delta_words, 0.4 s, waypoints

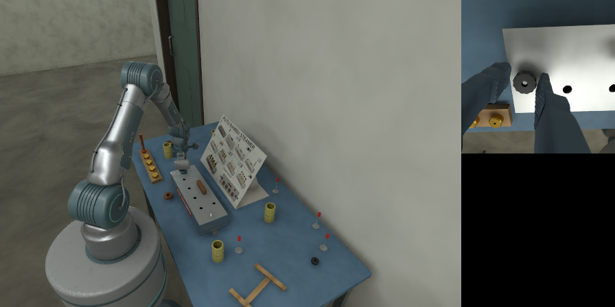R -223 920 1089, 0 100 0, 16 0 -99, 39. Base. Camera 1009, 1 60 80, 100 -1 0

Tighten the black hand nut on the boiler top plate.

R right 9 away 7 ccw 44
